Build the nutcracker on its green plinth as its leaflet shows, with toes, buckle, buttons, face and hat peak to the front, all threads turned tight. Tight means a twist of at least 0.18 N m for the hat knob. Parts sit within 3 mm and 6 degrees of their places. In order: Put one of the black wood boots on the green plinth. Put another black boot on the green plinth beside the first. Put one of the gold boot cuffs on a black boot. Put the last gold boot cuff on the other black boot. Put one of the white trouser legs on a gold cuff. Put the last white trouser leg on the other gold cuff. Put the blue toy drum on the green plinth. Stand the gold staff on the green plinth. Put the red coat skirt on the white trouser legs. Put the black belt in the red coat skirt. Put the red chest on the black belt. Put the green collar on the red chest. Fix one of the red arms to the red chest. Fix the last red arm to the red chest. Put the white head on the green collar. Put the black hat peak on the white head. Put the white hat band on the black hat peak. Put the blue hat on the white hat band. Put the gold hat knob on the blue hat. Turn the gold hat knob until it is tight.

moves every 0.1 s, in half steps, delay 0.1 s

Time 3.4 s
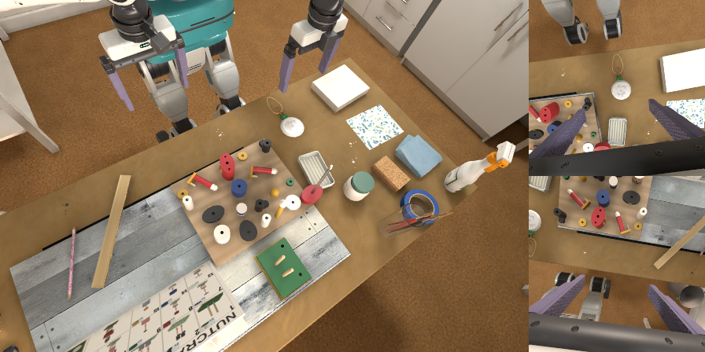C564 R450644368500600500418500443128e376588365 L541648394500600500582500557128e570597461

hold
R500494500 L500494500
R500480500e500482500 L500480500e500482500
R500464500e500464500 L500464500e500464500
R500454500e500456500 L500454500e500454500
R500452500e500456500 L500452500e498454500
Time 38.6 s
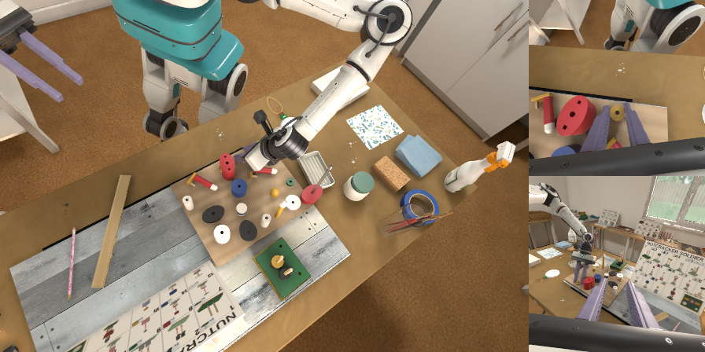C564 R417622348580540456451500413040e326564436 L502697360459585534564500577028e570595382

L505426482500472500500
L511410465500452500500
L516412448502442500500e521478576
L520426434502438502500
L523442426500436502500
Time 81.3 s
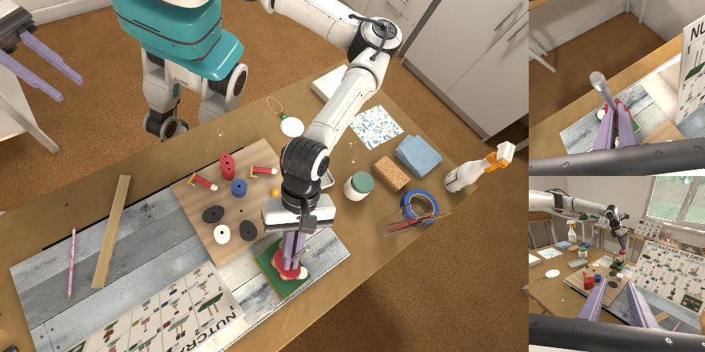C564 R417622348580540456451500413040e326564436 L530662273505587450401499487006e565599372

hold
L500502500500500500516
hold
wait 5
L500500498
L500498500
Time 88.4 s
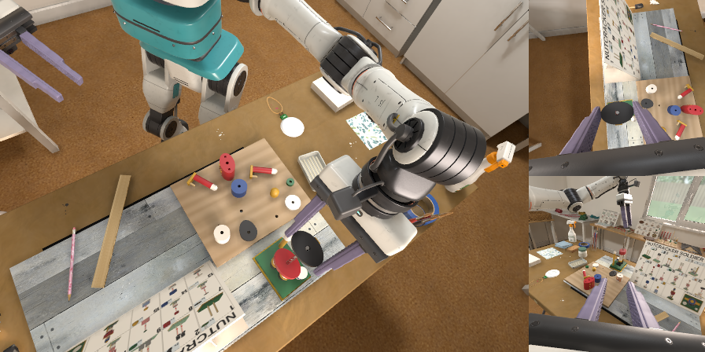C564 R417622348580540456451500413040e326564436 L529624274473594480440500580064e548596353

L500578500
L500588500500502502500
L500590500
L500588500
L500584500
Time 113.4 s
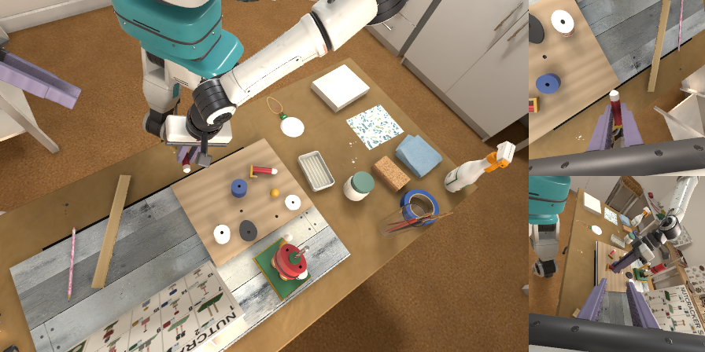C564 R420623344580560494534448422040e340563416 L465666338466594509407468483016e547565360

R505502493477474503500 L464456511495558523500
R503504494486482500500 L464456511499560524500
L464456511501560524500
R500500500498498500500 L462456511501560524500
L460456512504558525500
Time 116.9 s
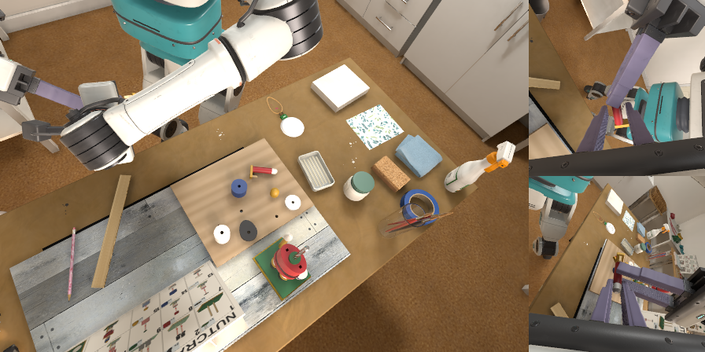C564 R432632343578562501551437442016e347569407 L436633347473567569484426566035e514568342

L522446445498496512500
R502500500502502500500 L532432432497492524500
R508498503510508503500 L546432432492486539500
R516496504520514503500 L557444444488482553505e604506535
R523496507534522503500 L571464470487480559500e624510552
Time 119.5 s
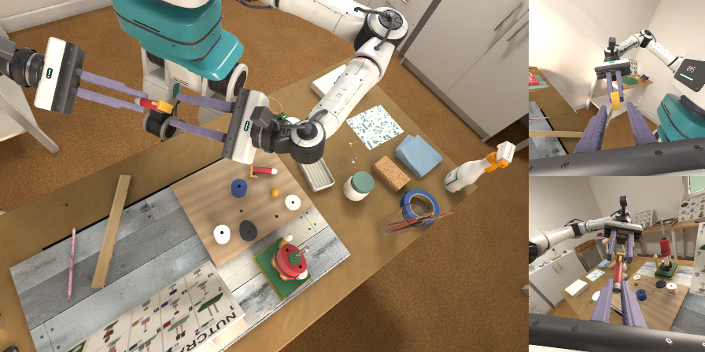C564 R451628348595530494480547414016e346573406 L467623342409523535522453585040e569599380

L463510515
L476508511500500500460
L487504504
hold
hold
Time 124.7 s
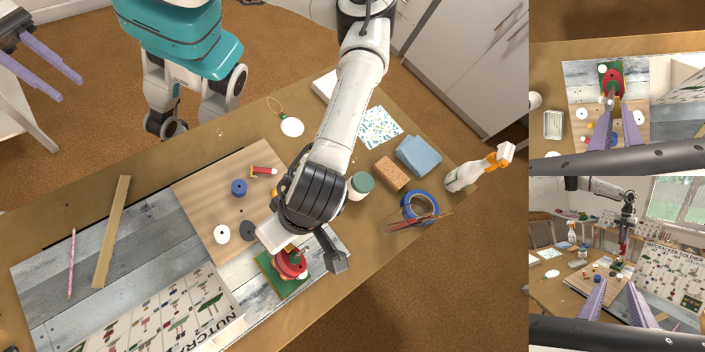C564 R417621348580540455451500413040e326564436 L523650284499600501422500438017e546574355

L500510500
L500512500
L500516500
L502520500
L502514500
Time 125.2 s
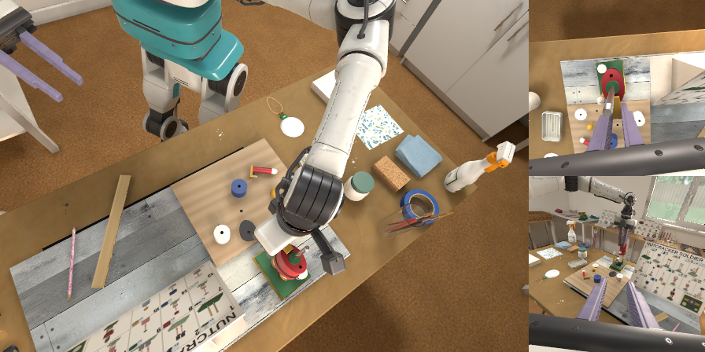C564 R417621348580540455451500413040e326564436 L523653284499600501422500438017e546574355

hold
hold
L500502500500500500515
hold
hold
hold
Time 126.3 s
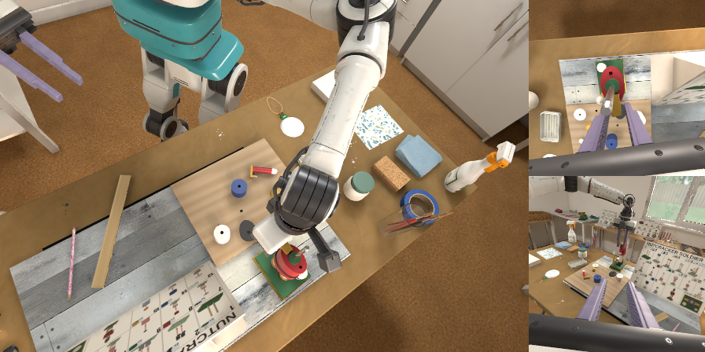C564 R417621348580540455451500413040e326564436 L521654286499600501422500438032e547575355

L465498592500478500500
L473516615500466500500
L486538625502456500500e575578567
L498556625502450500504
L507566620502448500500
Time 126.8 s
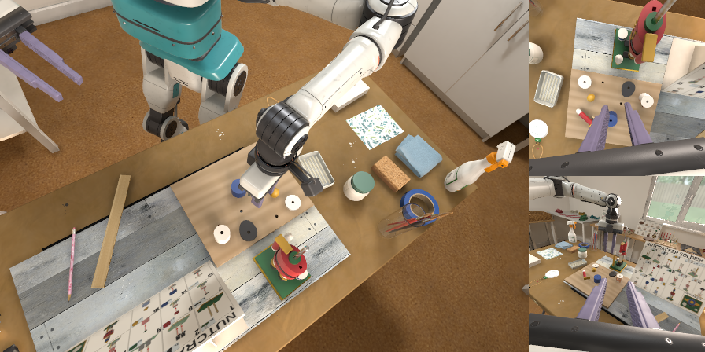C564 R417621348580540456451500413040e325564436 L515658313500600499442499418032e562583369

L512572615502448500500
L517582609502448498500
L519584596502454498500
L519580576502464498500
L515570553502474498500
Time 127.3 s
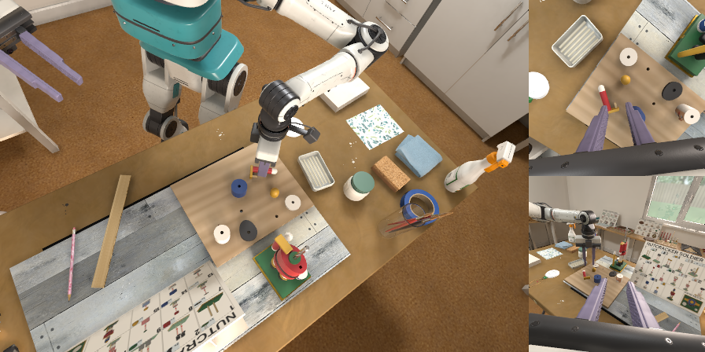C564 R417621348580540456451500413040e325564436 L518679342500600499484499401036e571617393

L508554529502484498500
L504534513
L501514504500498500500
hold
hold
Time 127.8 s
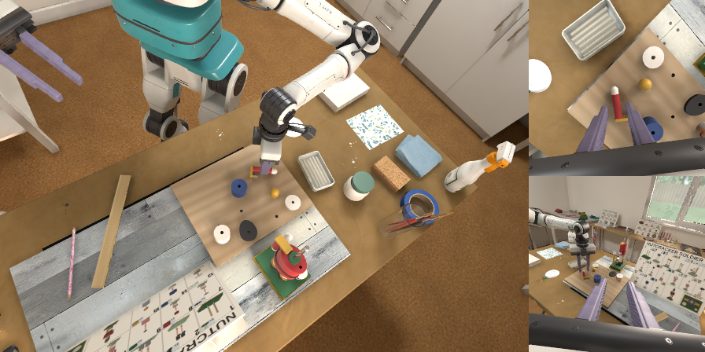C564 R417621348580540455451500413040e325564436 L519689347501600499495499400036e571623402

hold
L500522500
L500544500
L500546500e501498496
L498536498500500500464
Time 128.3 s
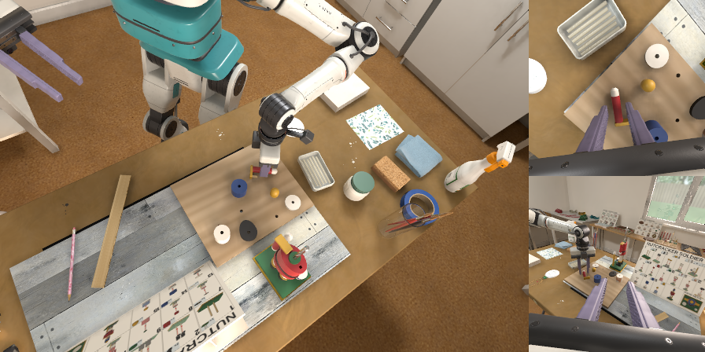C564 R417621348580540455451500413040e325564436 L519695348501600500495500400036e570624403

L500522500
hold
hold
hold
hold
R502498500498498502500 L500496500
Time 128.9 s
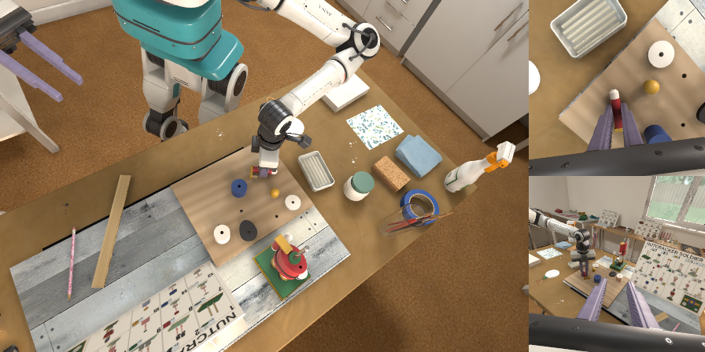C564 R417621348580540455451500413040e326564436 L519699347501600500495500400016e571623402

R508492503491492507500 L500480498500504500500
R515482508482486512500 L501464496502510500500
R520474513471476516500 L499456490504526501500
R524470516463466521500 L501454482504544501500
R524470514456462522500 L499452478504556503500
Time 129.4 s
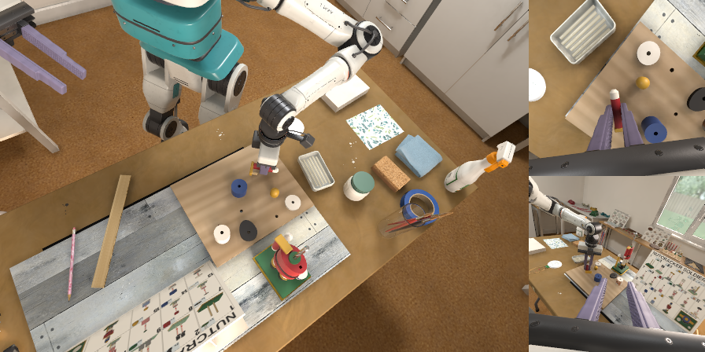C564 R420617350582541460465480408040e326562436 L519691346500600501481501402016e571621400

R524470514451460519500 L496452475503562505500
R522470513449460515500 L490452474503564505500
R520470513450462511500 L485452476503564505500
R522470513449462507500e494528487 L483452479503564507500
R524470514449462503500e497532481 L481452481503564507500
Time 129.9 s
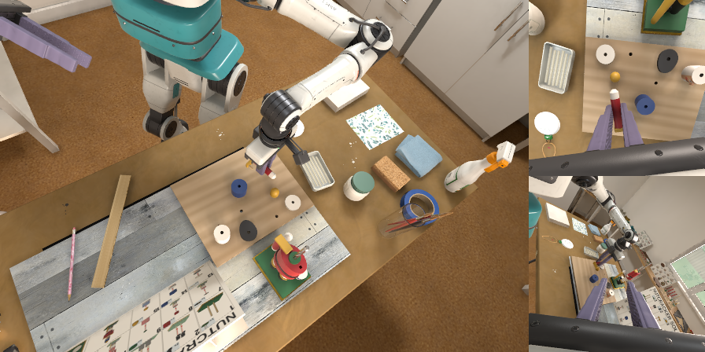C564 R427609354588538473504437422040e326565433 L517678339498600505429502429016e571613391

R524472514456464500500e497532479 L475452480503564508500
R520474513462470499500 L470452482503564508500
R517478510470478496500 L466452485503564510500
R513484510480486495500 L464452487502564512500
R507490505 L461450488500564512500
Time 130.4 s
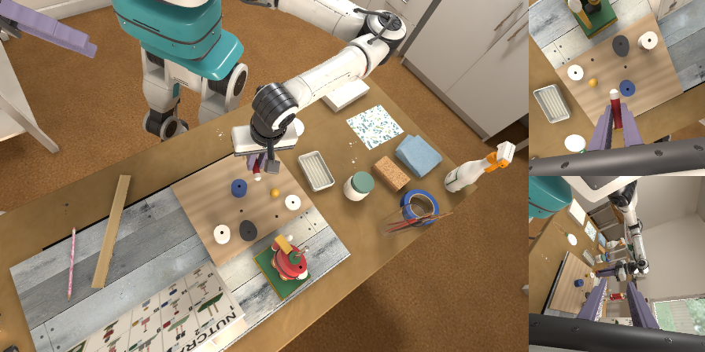C564 R432602358594530486521414454040e326572428 L509664335494599510402496483016e569601380

R502496500498498500500 L459450490500564514500
L454452493500564514500
R500500500 L452452495500564514500e476448470
L452452499500564516500
L449452503502562516500
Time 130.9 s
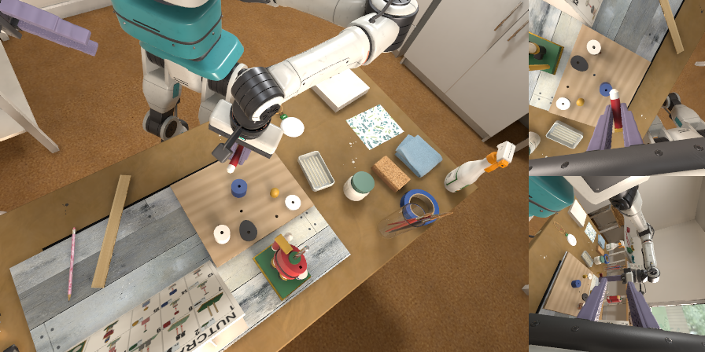C564 R433601358595530487521413456040e326573428 L497651333490598515411484542016e563585371

L447450504499562518500
L445452506499562518500
L444454510499562518500
L443454514499562520500
L443452518499562522500e471478480
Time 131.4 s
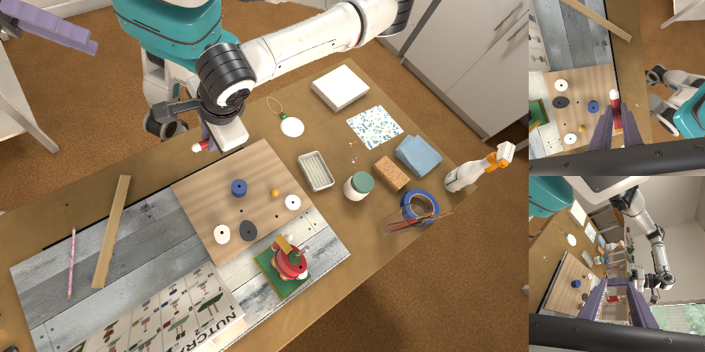C564 R433601358595530487521413456040e326573428 L482638334485596522453473584016e555572364

L443454520499562522500e467482477
L442454522499560522500
L440454526499560522500
L441454530499560524500
L441454532500560526500
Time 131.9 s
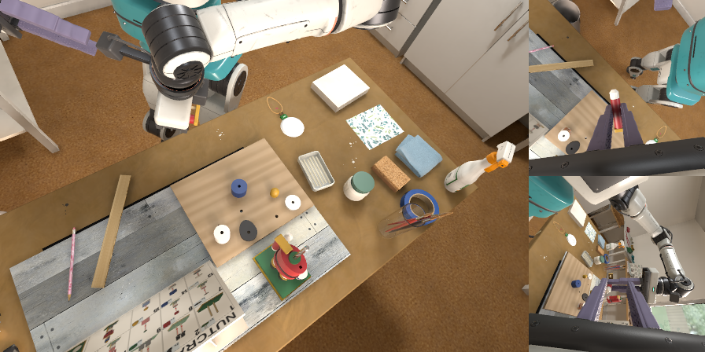C564 R433601358595530487521413456040e326573428 L466625340481593531512471595016e545566358

L441454534500560526500
L442454538500558526500
L448458537501550524500e464494481
L457464532501542520500e468498483
L466474523502530516500
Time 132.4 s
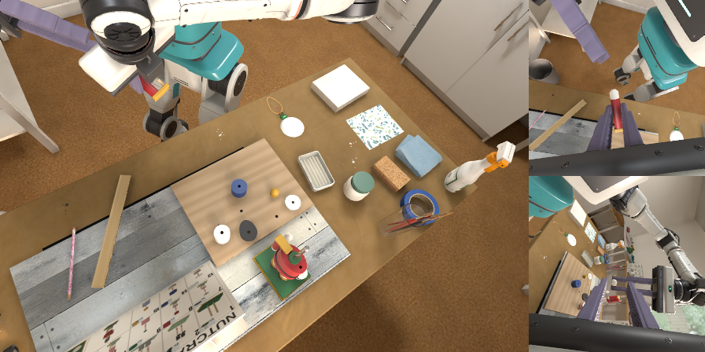C564 R433601358595530487521413456040e326573428 L451613350479589541564480574016e535561353

L475482517501520510500
L487490508
L496496501502502502500
hold
L502500500
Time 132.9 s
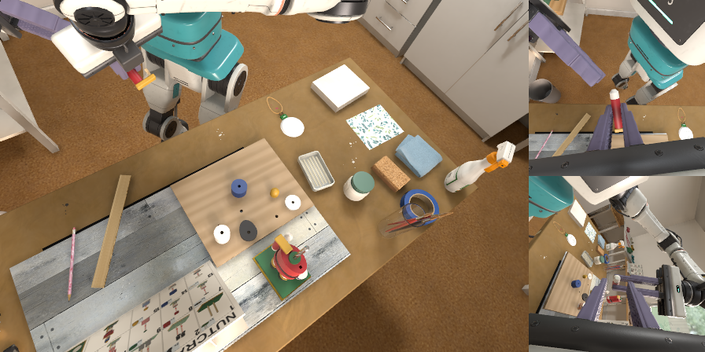C564 R433601358595530487521413456040e326574428 L447609353479587545574484565016e530560351

R502502500
R514506498
R529510496500500498500
R541512494
R546514492
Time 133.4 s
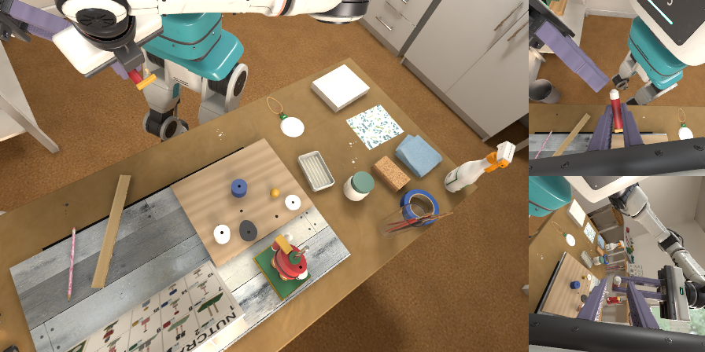C564 R437603357595529487521413456040e327574426 L447609353478587545574484566016e530560351

R539512496
R527508498498500500460
R512504498
hold
hold
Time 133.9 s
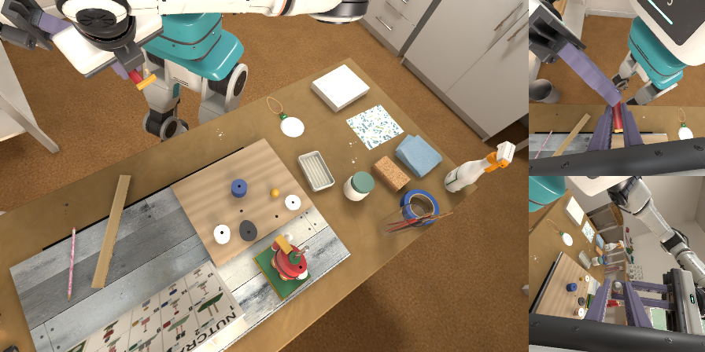C564 R445605356595528487520412457018e331575420 L447609353479587545574484566016e530560351

hold
hold
L500500500500500500519
hold
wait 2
L500496498
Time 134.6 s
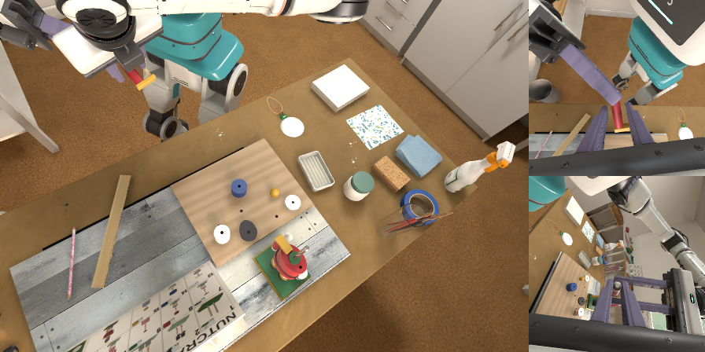C564 R445605356595528487520412457016e331575420 L447609353479587545574484566035e530560351

L506478487
L512454475
L515434466
R498500502502500498500 L517426464501500504500
R494498499506500489500 L518444470505496521500
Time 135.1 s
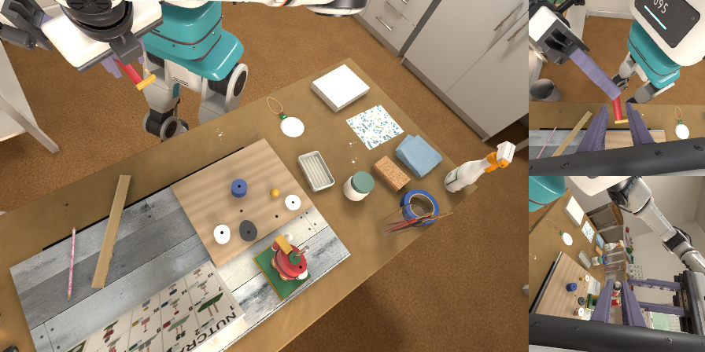C564 R445605356595528487520412457016e331575420 L449600348478587545574484566035e529558352

R492494499512500475500 L519470479506492539505
R490492497518500460500 L523492483508488554500
R486490498524498449500 L524502489511486562500
R486490498529498441500e496614501 L523510493509486566500e604590549
R486490496529498440500 L521516495507486564500e590582560
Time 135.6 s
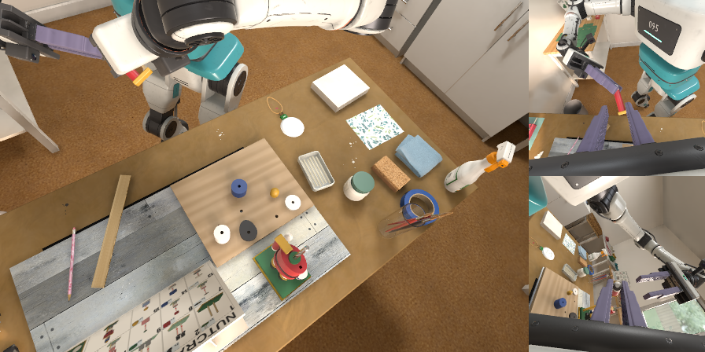C564 R442603356599504490497417445016e327593421 L455593343444568547570508571037e547570357

R486490498529498440500 L518518499506488557500e571578557
R484490498529498441500 L512518502503490549500e551568550
R484490498526500447500 L503518505501492536500e533548539
R486492496523500455500 L497512504501494524500
R488494498517498468500 L497506504500498512500
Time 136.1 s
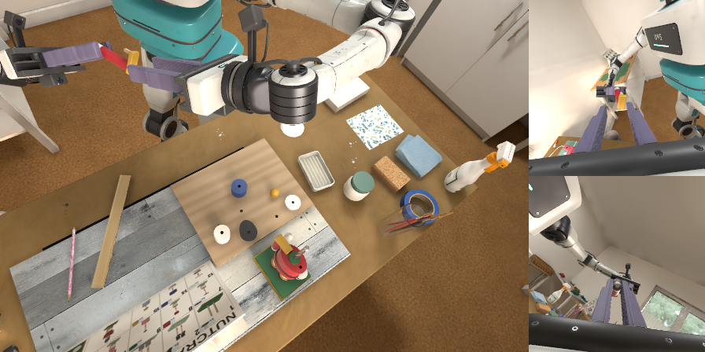C564 R438601355588455485460447425016e331621423 L459597342414530541550536579040e565589372

R490496499511498479500
R496498499506500489500
hold
hold
hold
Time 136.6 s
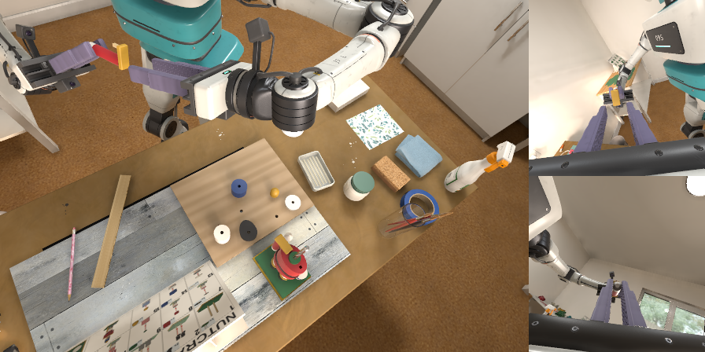C564 R436600355579441481452462421016e335629424 L458598343412526540547539579040e566591373

L485504506
R500500500 L472510512502500500500
L461512519
L457514520500498498500
L463510517
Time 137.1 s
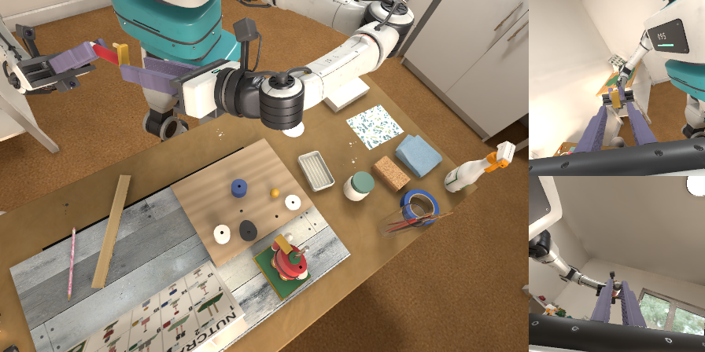C564 R436600355579441481452462421016e335629424 L453600345412525540547538579040e565590372

L474508510500498500460
L487504504
hold
hold
hold
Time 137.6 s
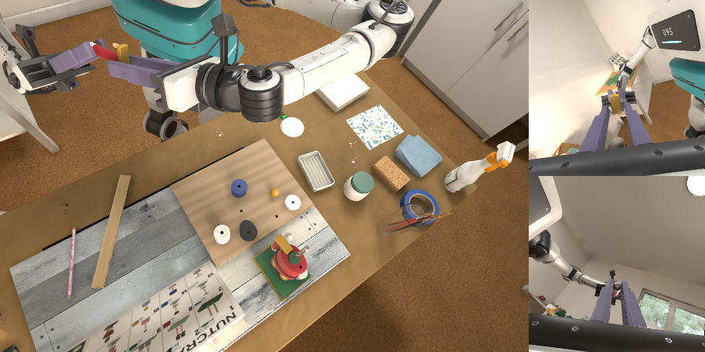C564 R436600355579441481452462421016e335629424 L447602348412526539547538580021e563588370

hold
R500500500500500500519
hold
hold
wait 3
R498502502
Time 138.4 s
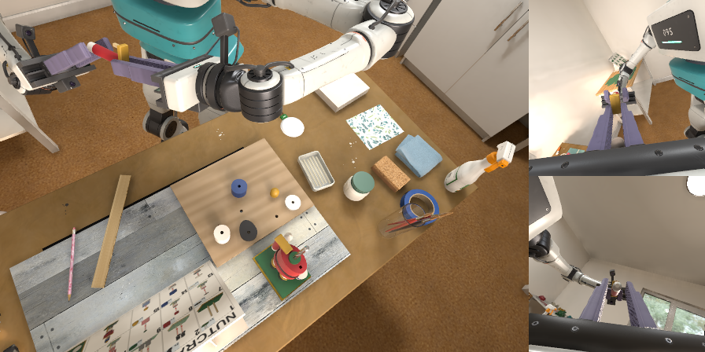C564 R436600355579441481452462421035e335629424 L447602348412526539547538580017e564588370

R483512504
R467524507
R454534510504502503500
R452538509509502509500 L500498498
R461534502521504521500 L501488482496498497500
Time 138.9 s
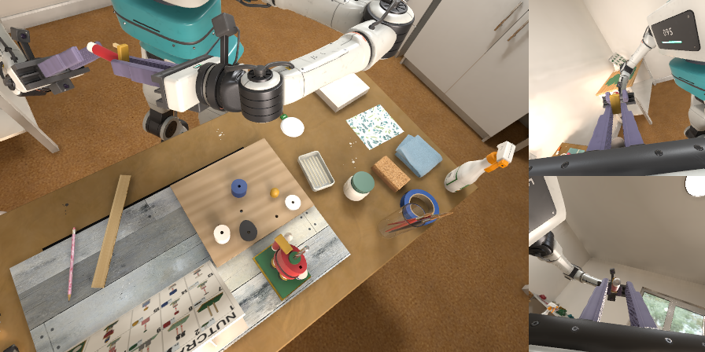C564 R430604356579442480452462421035e332629429 L447602348412526539547538580017e564588370

R475528494532508533505 L504482456491496495500
R484524486539510540500 L511498423484492488500
R489524478542510542500 L519520394476488482500
R491524477544510543500 L527538381473486480500
R491524478545510541500 L536548380471486478500
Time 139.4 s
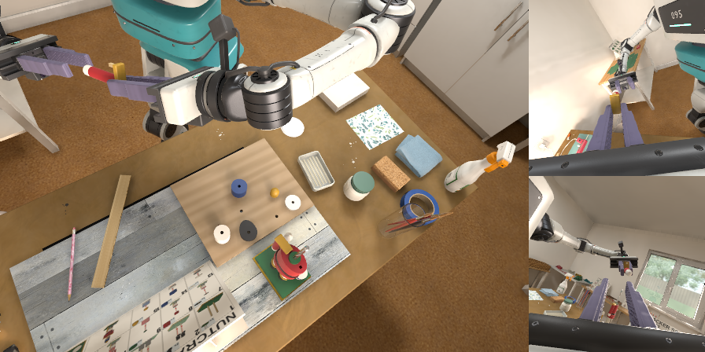C564 R423612354589477461456473414035e320612439 L449601332412537531546543578017e560583366

R486522482543510539500 L543556385473486474500
R484522486541510536500 L550560392474488472500
R484522488538510532500 L560562395474488470500
R483522490534508527500 L567562399476490468500
R485518492525506520500 L577562404477492464500
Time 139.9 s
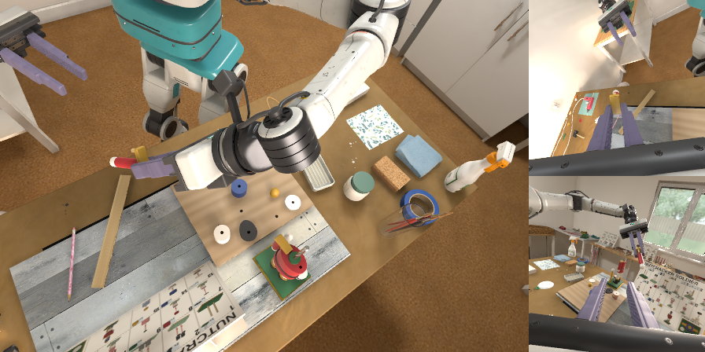C564 R419618349585524453453492412040e320578438 L462616302422562510549550571017e553576360

R489512494518504515500 L584560407477494462500
R492506499 L593556412479494461500
R498502500 L603554420480496459500
L608548427482498457500
L613540431482498455500
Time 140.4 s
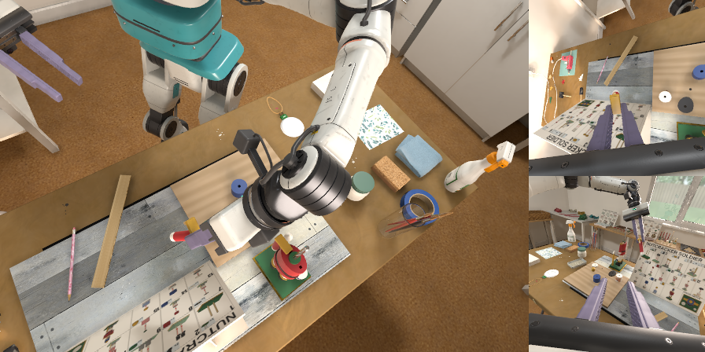C564 R417621348580540455451499413040e326564436 L486631277448585492562545564017e544572354

L622532439485500451500
L627524448487502450500
L629518458489502450500
L628512468493502450500
L611512486496500457500
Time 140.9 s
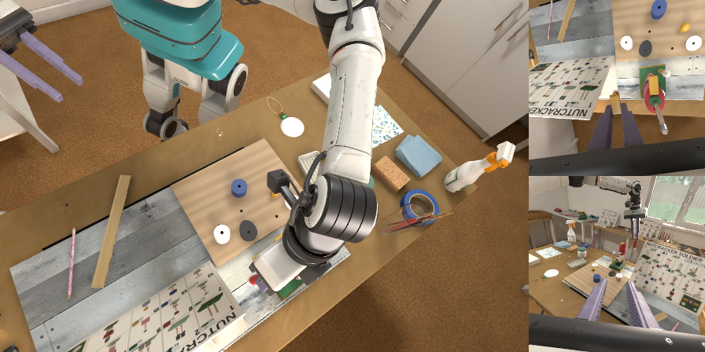C564 R417622348580540455451499413040e326564436 L518639262487597481577522559017e536570350

L587518502501498466500
L556526516505496480500
L527528522507496493500
L510520518
hold
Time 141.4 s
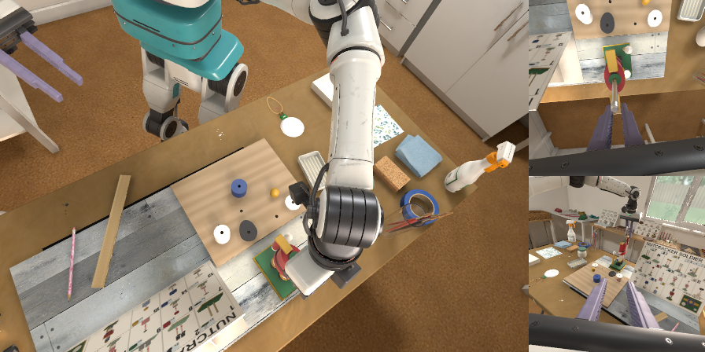C564 R417621348580540455451499413040e326564436 L538644263512598483579501561017e536570350

hold
hold
L498502502
L495504503
L497504504
